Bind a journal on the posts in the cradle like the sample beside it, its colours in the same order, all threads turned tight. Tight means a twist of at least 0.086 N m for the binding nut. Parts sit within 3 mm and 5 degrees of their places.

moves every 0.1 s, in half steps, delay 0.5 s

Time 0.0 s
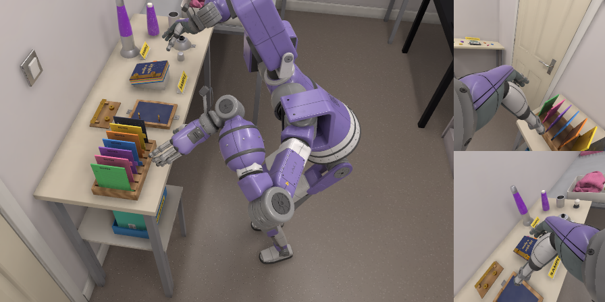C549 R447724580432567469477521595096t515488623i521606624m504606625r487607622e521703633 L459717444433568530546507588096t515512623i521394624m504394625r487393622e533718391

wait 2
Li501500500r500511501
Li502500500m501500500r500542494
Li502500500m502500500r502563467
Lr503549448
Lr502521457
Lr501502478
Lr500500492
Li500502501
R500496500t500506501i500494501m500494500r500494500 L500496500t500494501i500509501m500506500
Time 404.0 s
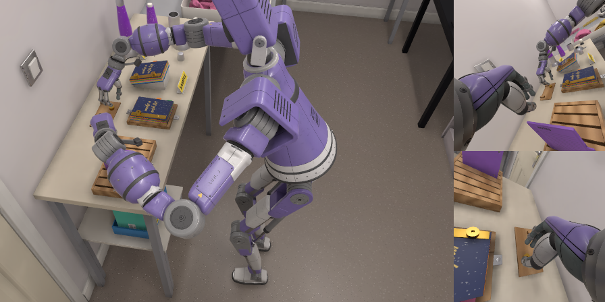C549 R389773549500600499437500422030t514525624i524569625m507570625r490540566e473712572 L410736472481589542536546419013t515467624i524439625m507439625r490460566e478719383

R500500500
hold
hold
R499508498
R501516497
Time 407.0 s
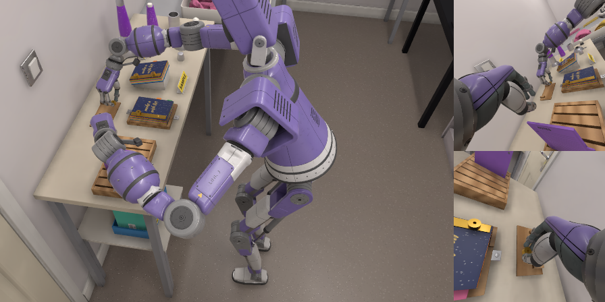C549 R394771547499600501453500412013t515531624i523559625m507560625r490541558e476711577 L409736472482589542536546419013t515467624i524439625m507439625r490460566e478719383

R571500473499450498500e510502509
R559506475497458499500e506506504
R550512481499464498500
R545512483499468498500t500510497i499494498m500494498
R543512483499470498500t500508498i499495499m500495499
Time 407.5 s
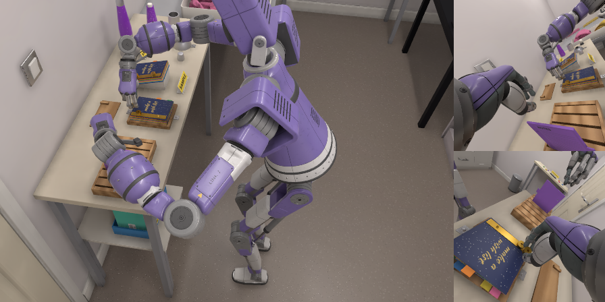C549 R421766537499600501514501401012t516533624i524559625m506559625r490543556e483712585 L410736472482589542536546419013t515467624i524439625m507439625r490460566e478719383

R533508486500478500500
R522506490500486500500m500495498
hold
R502500499499498498500
hold
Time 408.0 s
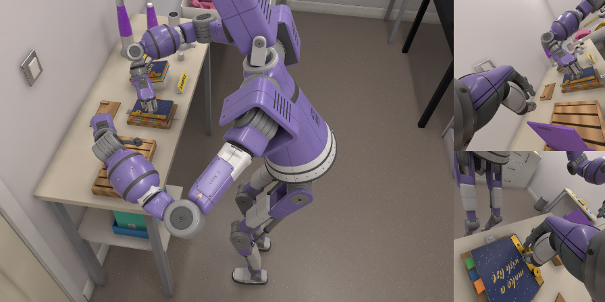C549 R435769532500600500545500411012t516532624i524559625m506559625r490543555e484713586 L410736472482589542536546419013t515467624i524439625m507439625r490460566e478719383

R500500500
hold
hold
hold
R499500498
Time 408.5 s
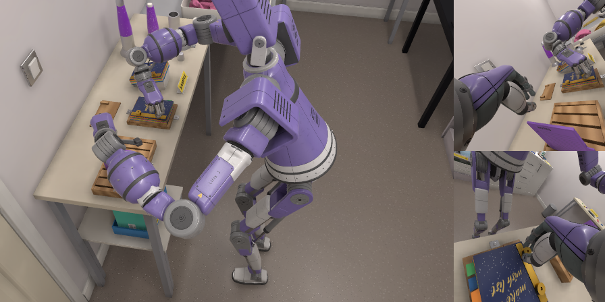C549 R438769531500600500551500414012t515532624i524559626m506559625r490543555e485714586 L409736472482589542536546419013t515467624i524439625m507439625r490460566e478719383

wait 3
R501504502
R501506502
R501508502501500502500
R500508500
R500508500
R500506500500508500500
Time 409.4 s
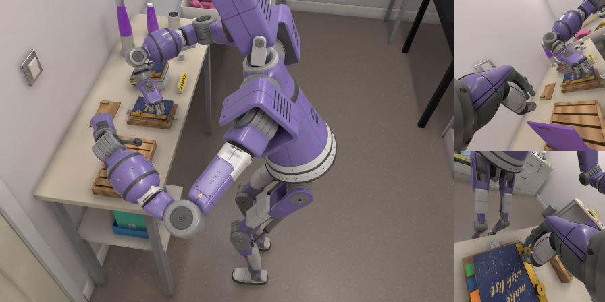C549 R438769530500600500551500414012t515532624i524559626m506559625r490543555e484714586 L409736472482589542536546419013t515467624i524439625m507439625r490460566e478719383

R500504500500548500500
R500502500500592500500e563496554
R501502502498610501500t499510497i499496498
R501502502498612501500t499512497i499495498m500495498
R500502500498604501500t500513496i499494497m500494497
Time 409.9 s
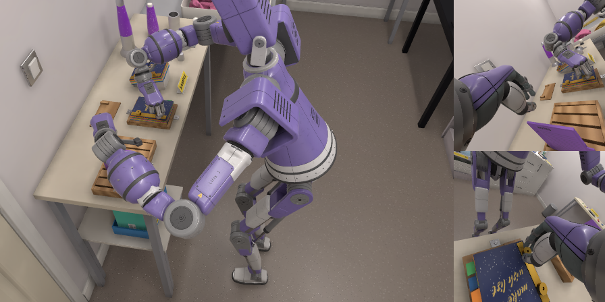C549 R438771531499600500551500414012t515532624i524559626m506559625r490543555e485715586 L409736472482589542536546419013t515467624i524439625m507439625r490460566e478719383

R500502500498592501500t501513496
R500502500498590501500i499494498
R502502499499588498500
R500500500499590498500
R500502500500596500500
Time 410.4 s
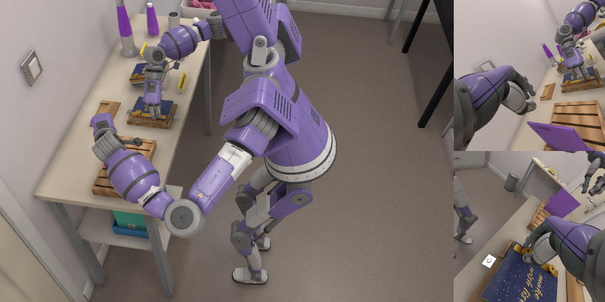C549 R438772531499600501471500404012t514532624i524559625m506559625r490543555e502713599 L410736472482589542536546419013t515467624i524439625m507439625r490460566e478719383

R500502500500608500500
R500502500500616500500t503512497m500492497
R500500500500622500500
R500500500500608500500
R502500499502578499500e456542435
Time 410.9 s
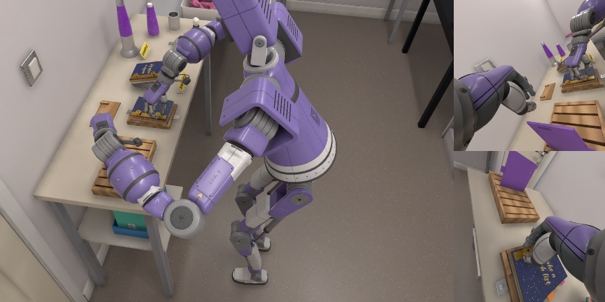C549 R438772531500600500411500455012t513533624i524559625m506560625r490543555e507719600 L409736472482589542536546419013t515467624i524439625m507439625r490460566e478719383

R502502499502556499500
R502502499501546497500
R501500497501544497500e456480475
R501502497501540497500e434432497
R500500500502528499500e449438505
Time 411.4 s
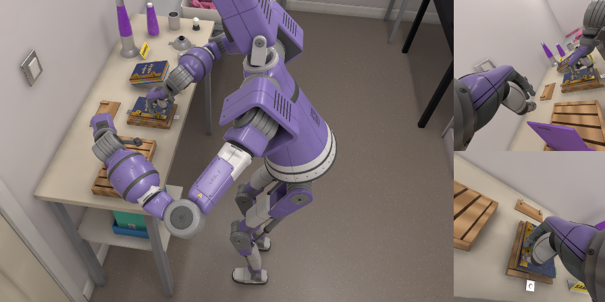C549 R438772531499600499413500549012t514532624i524559625m506560625r490543555e497734583 L409736472482589542536546419013t515467624i524439625m507439625r490460566e478719383

R501500502
hold
hold
R500500500499502498500t502509497i499495498m500495498e494490500
R500500500499506498500t500503499i500498499m500498499e489484499
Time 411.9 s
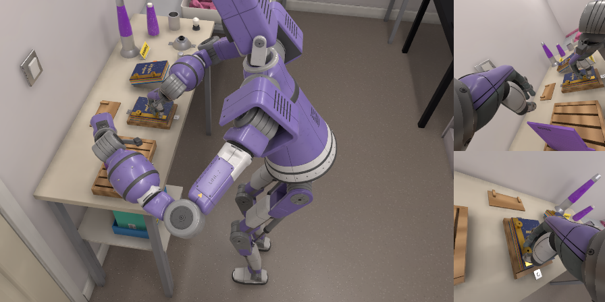C549 R438772531499600500438499579012t514533624i524559625m506560625r490543555e486728578 L409736472481589542536546419013t515467624i524439625m507439625r490460566e478719383

R500500500500506500500t499500500i500501500m500501500e491488499
R500500500500494500500t500499500i500502500m500502500
R500500500500452500500t500498500i500502500m500502500
R500500500500408500500t500498500i500502500m500502500
R501500502500384500500t500496500i500505500m500505500r500499502e558444588
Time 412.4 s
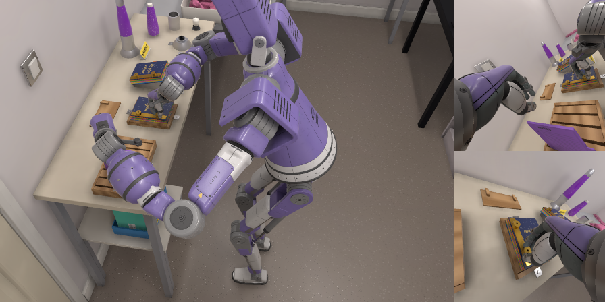C549 R438772531500600500442500582013t515532624i524559625m507560625r490543555e484726578 L409736472481589542536546419013t515467624i524439625m507439625r490460566e478719383

R501500502500378500500r500499505
R502500499500378500500t500498500r500499505e567438572
R502498499498380501500i499502500r500499506
R500498500498394501500r500499505e531438536
R499500503498412501500r500499504
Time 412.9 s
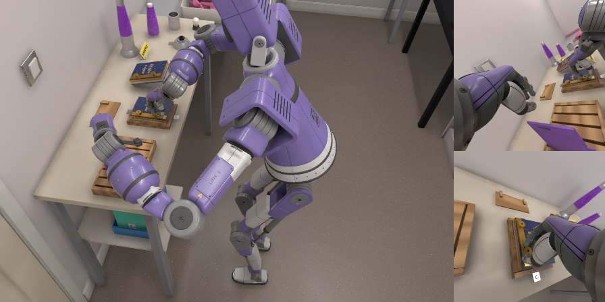C549 R438772530500600500413500550018t515529624i525562625m506563626r490543555e491718590 L409736472482589542536546419013t515467624i524439625m507439625r490460566e478719383

R498498501498420501500
R498498501497426499500r500500501
R496498501500428500500r500500501
R496498501500428500500
R500498500500422500500e477528482
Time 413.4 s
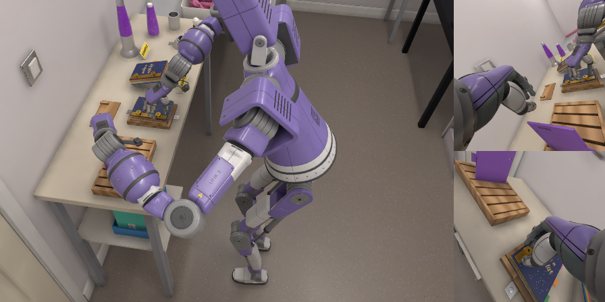C549 R438772530500600501412500452026t515527624i524567625m506567626r490541564e501703602 L410736472482589542536546419013t515467624i524439625m507439625r490460566e478719383

R499498498500410500500e471554472
R501500497499400498500t500503500i500498500m500496499
R499498498500388500500t500505500i500496500m500494499
R499498498500392500500t500505500m500495500
R501500497500432500500t500504500i500496500m500496500
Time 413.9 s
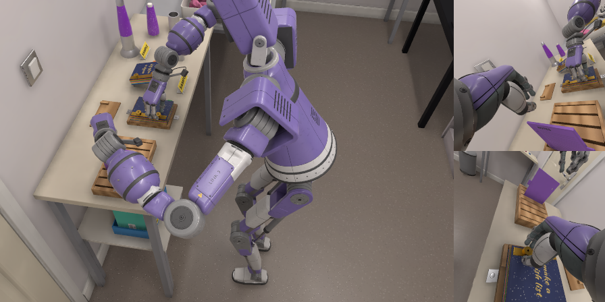C549 R438772531499600501461500408026t515527624i523567625m506567626r490540566e496701600 L410736472481589542536546419013t515467624i524439625m507439625r490460566e478719383

R502500499500476500500t500499500i500496500m500496500
Ri500496500m500495500
Ri500496500m500495500
R498502501502510499500i500495500m500501500
R499502503502552499500t501505499i500499500m500498499e533492533
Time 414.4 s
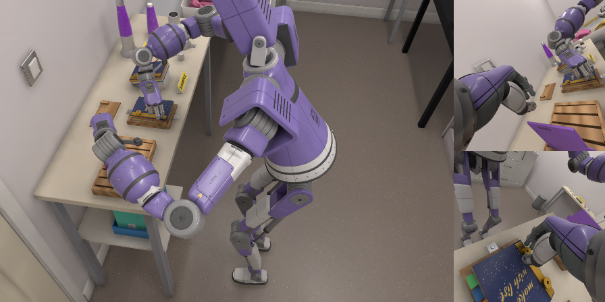C549 R438771530499600499547500412017t515530625i523563625m506562625r490540566e483708588 L409736472482589542536546419013t515467624i524439625m507439625r490460566e478719383

R499502503500594500500t501511498i499498499m499496498r500500498
R501500504500610500500t502516496i498495497m499493497r500500497
R501500502500608500500i498493497m499492497r500500497e566480551
R500500500498596501500i499492497r500500497
R502500499499588503500r500500497
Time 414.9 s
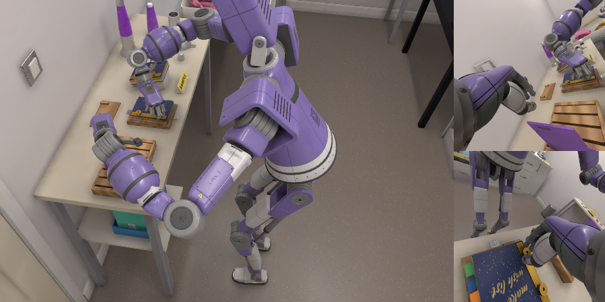C549 R438771530500600500546500411016t515528625i524559626m507559626r490540566e485708590 L409736471482589542536546419013t515467624i524439625m507439625r490460566e478719383

R502500499498580501500t501513496r500500497
R502500499498576501500r500500497
R501500497498580501500
R501500497500582500500r500501497
R501500497500592500500
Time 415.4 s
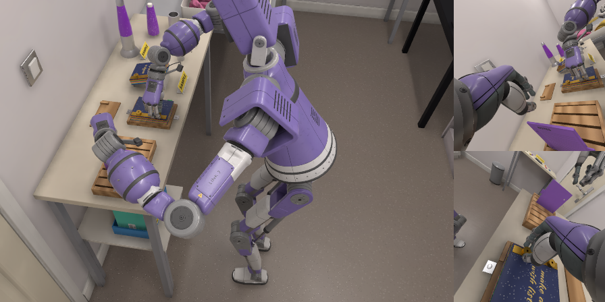C549 R438772531500600501457500410012t515532624i524560625m506558625r490540562e500704601 L409736472481589542536546419013t515467624i524439625m507439625r490460566e478719383

R499500498501606502500
R499500498501620502500r500501499
R499500498500620500500
R499500498500620500500e433558415
R499500498502618499500t502512496i499494498m500494497r500501500e433548409
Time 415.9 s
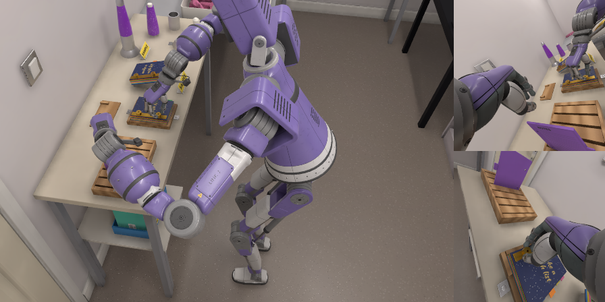C549 R438772531500600500408500460012t514532624i524560625m505558626r490541557e502710601 L409736472482589542536546419013t515467624i524439625m507439625r490460566e478719383

R501498497502588499500t501506499i499497499m500497499e446522430
R501498497502546499500t500501500i500501500m500501500r500499500e465496466
R499498498502516499500t500499500i500501500m500501500r500499500
R499500498502502499500t501499500i500502500m500501500
R499500498502466499500t501498500i500502500m500502500
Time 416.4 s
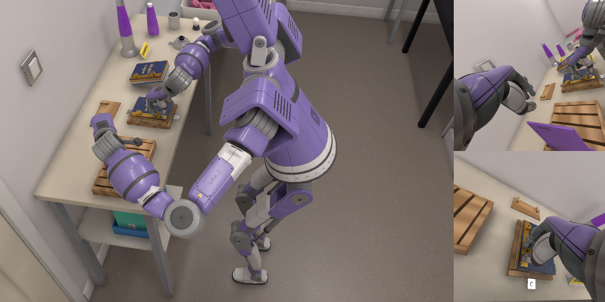C549 R438772531499600499427500569012t514531624i524559625m505557625r490542556e488726583 L410736472481589542536546419013t515467624i524439625m507439625r490460566e478719383

R500500500502418499500t501496500i500504500m500503500e533458565
R501500502500388500500i500504500m500507499r500499504
R503500501499378498500t501499500i500504500r500499505
R503500501500376500500m501504500r500499506e568440576
R502500499500378500500m501500500r500499506
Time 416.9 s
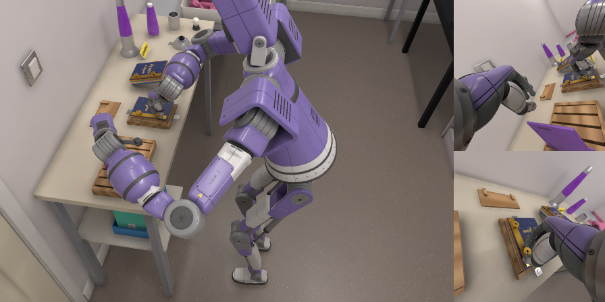C549 R438772530499600500436499577017t514529625i524562625m505561626r490542556e485724580 L409736472482589542536546419013t515467624i524439625m507439625r490460566e478719383

R500498500498392501500e537440540
R499498503498408501500r500500503
R499498503498418501500
R500500500499422498500
R498498501500428500500
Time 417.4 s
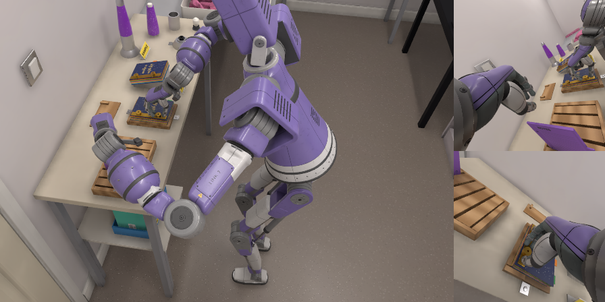C549 R438772531500600501400500492026t515526625i524567625m506568625r490540562e499710600 L410736472482589542536546419013t515467624i524439625m507439625r490460566e478719383

R496498501500432500500
R498500501500428500500
R497500499500416500500e474544475
R501500497499404498500t500502500m500499500
R502500499499394498500t500506500i500496500m500495500
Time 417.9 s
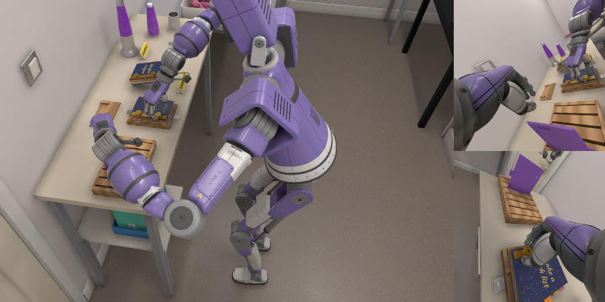C549 R438772531500600501436500424025t515527625i524567625m507567625r490540566e499699602 L410736472481589542536546419013t515467624i524439625m507439625r490460566e478719383

R499498498500386500500
R501500497500414500500t500505500i500496500m500495500
R499500498500460500500t500500499i500496500m500495500
R500500500t500501499i500496500m500495500
Ri500496500m500499499
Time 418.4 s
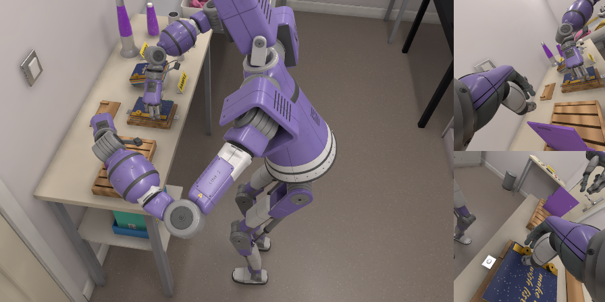C549 R438772531500600500504500400024t515528625i524567625m506566625r490540566e490706594 L409736472481589542536546419013t515467624i524439625m507439625r490460566e478719383

Rt500501500i500495500m500500499
R501502502502534499500t500504499i499499500m500497499
R501502502500580500500t501510498i499497499m499494499r500500498
R501500502500606500500t501512497i499496498m499493498r500500497e570486563
R501500502500612500500t501512497i499495498r500500497
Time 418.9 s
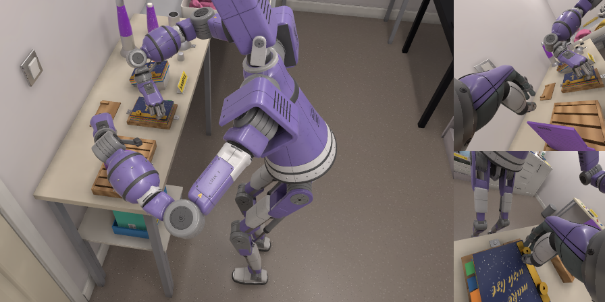C549 R438771530500600499551499414016t515529624i524560625m507560626r490540566e483708587 L410736472481589542536546419013t515467624i524439625m507439625r490460566e478719383

R501500502501600502500t502512496i499494497m500492496r500500497
R500500500499590503500t502513496i498493497r500500497
R502500499498584501500r500500497e539502521
R502500499498580501500r500500497e533524510
R502500499498580501500r500501497
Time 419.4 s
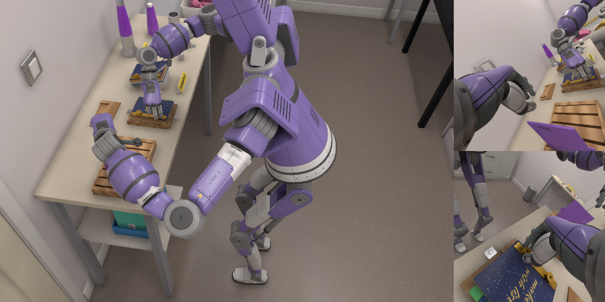C549 R438772531500600501497501400012t514532624i524559625m506559626r490540564e495705598 L410736472482589542536546419013t515467624i524439625m507439625r490460566e478719383

R502500499498582501500
R501500497500592500500
R499500498500606500500i499493498r500501498
R499498498501616502500
R499498498501622502500e438562430
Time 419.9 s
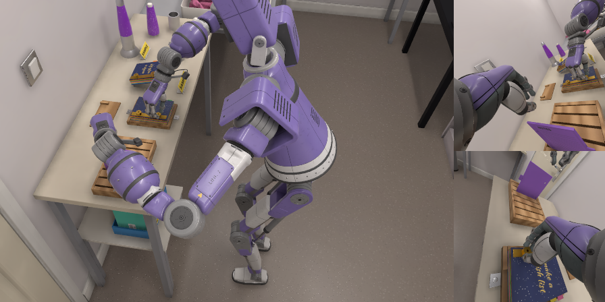C549 R438772531500600500427500432012t515532624i524559625m506558625r490540559e504708602 L409736472481589542536546419013t515467624i524439625m507439625r490460566e478719383

R499498498501614502500
R499498498500606500500
R499500498500594500500t502510497i499495498m500494497r500501500e443526426
R499498498502562499500t501504499i499498499m500498499e449490456
R499498498502530499500t500499500i500501500m500501500r500499500e466476480
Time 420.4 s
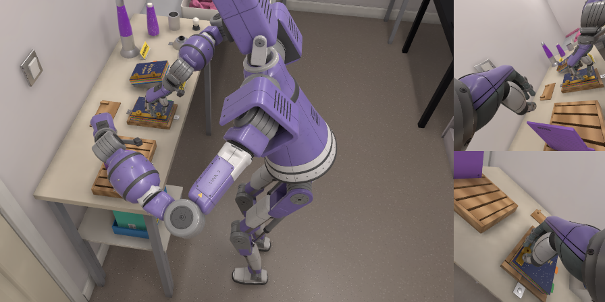C549 R438772531500600500401500517012t514532624i524559625m506558625r490542556e497722592 L410736472482589542536546419013t515467624i524439625m507439625r490460566e478719383

R499498498502510499500t500499500i500501500m500501500r500499500
R500498500502498499500t501498500i500502500m500501500
R500500500500456500500t501498500i500502500m500502500
R500500500500410500500t500496500i500505500m500505500r500500501e537456572
R503500501500386500500t500498500i500505500m500507499r500499505
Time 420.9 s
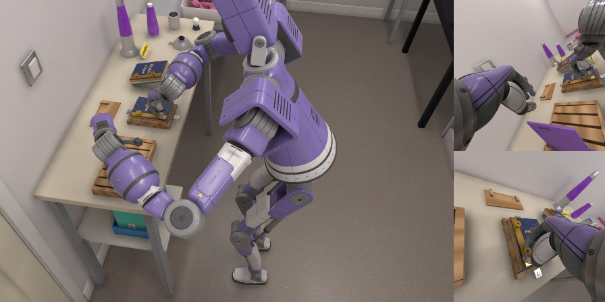C549 R438772531499600499441500581013t514531624i524559625m506559625r490543556e485726579 L409736472482589542536546419013t515467624i524439625m507439625r490460566e478719383

R503500501499382498500m500505499r500499506
R500500500500380500500m500502500r500499506e566440570
R500500500500378500500t501500500r500499505
R500498500500392500500m500499500r500500504e532438538
R501500502498408501500
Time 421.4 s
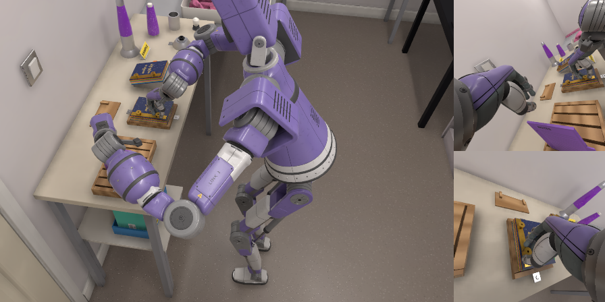C549 R438772531499600500414499551022t514527624i524564625m506564626r490542556e491718590 L409736472482589542536546419013t515467624i524439625m507439625r490460566e478719383

R499500503498420501500r500500501
R498500501497424499500
R498498501500430500500
R498498501500432500500
R498500501500426500500e477518482
